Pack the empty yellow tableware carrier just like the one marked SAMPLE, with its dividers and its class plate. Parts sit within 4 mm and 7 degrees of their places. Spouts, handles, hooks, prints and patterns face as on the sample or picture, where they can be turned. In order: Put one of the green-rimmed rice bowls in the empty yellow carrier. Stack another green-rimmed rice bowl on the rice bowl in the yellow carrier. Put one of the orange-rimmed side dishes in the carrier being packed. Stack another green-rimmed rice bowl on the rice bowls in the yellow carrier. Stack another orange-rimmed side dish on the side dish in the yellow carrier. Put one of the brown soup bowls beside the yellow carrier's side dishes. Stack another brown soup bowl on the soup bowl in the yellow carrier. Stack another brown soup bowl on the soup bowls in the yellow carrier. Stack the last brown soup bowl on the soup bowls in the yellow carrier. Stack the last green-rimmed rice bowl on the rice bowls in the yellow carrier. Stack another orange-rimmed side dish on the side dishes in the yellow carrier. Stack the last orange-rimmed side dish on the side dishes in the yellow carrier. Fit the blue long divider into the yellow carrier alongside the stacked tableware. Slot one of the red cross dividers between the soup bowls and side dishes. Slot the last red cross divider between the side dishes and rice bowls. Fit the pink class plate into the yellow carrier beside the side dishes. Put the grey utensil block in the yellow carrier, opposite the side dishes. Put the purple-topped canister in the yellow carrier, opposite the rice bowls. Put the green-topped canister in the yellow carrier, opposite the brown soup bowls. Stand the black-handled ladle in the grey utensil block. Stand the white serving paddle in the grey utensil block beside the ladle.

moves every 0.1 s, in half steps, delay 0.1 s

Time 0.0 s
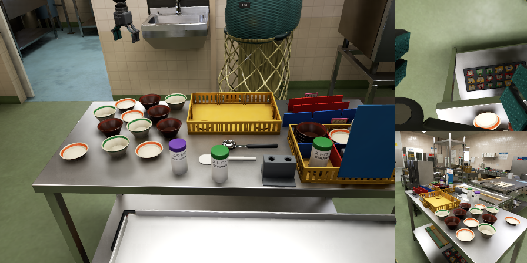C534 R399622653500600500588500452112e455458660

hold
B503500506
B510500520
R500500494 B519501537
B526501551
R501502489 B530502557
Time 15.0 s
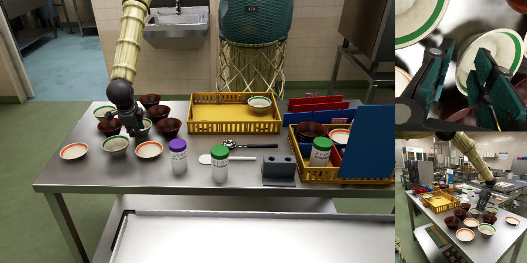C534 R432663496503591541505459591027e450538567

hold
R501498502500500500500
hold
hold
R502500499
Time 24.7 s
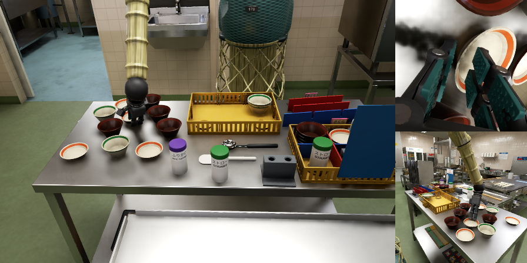C534 R425669526477585548462447576023e448525571

R502498501500500500477
hold
hold
hold
hold
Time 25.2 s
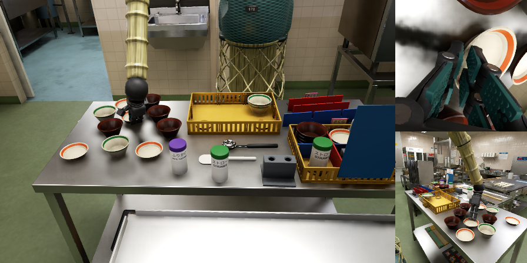C534 R425669526477585548462447576008e448524571

R500500500
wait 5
R500502500
hold
hold
R502476499
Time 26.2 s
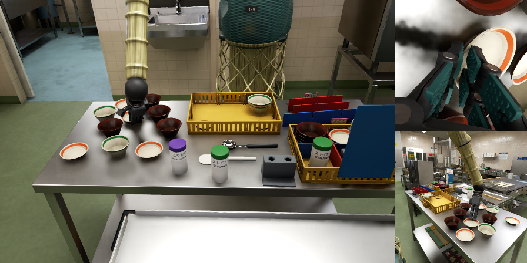C534 R425669526477584548462446576008e448525571

R502446499
R502414499
R509402503502502499500
R541416505502506499500
R576444504502512499500e523452508
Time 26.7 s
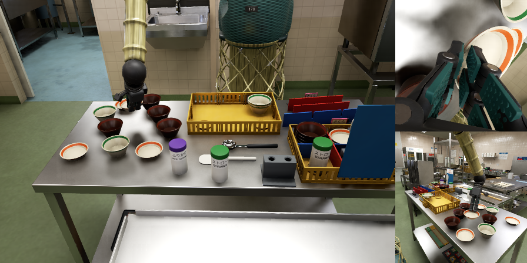C534 R427650526478585548463447577007e448512576

R600472506502514501500e532470495
R608492505500516500500e538480487
R611500507499516498500e539486484
R609500509499516498500e537488485
R609500509500516500500e539490484
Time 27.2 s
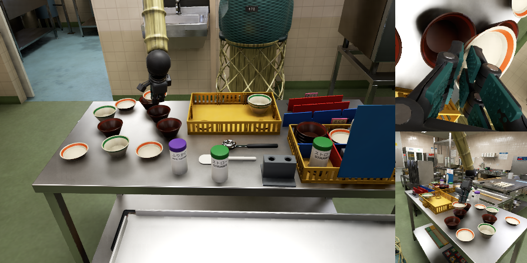C534 R454645528484585550473447581007e457502575

R611500507500516500500
R612500506499516498500
R611500507499516498500
R609500509501516498500
R609500507502516499500
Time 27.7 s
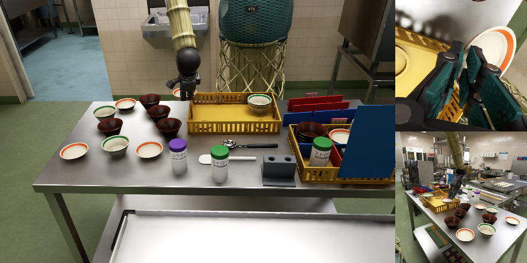C534 R487645531493585552487448584007e471499570

R611500507502516499500
R611500507502516499500
R611500507499516498500
R609502507499516498500
R605508509502516499500
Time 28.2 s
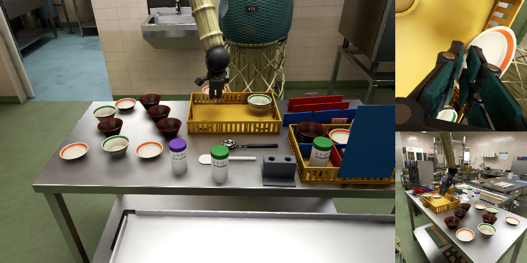C534 R517645533500585553499447585007e485498566

R594520508502514499500
R559538503
R519548501
R499534498499502498500
hold
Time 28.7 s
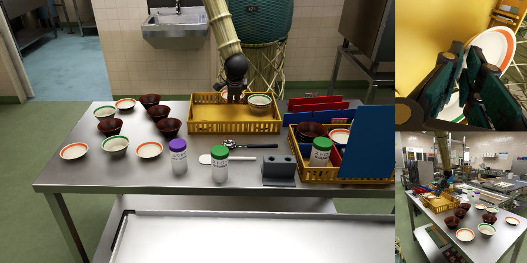C534 R530654534504584554505446584007e492506561

hold
hold
R501524502
R501548502
R500554500
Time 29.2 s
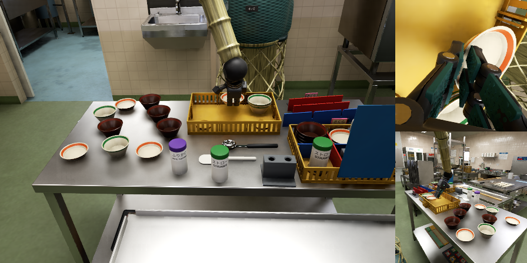C534 R530657535504584554505446584007e492507560

R500544500
R501532502
R500520500500500500512
R500510500
hold
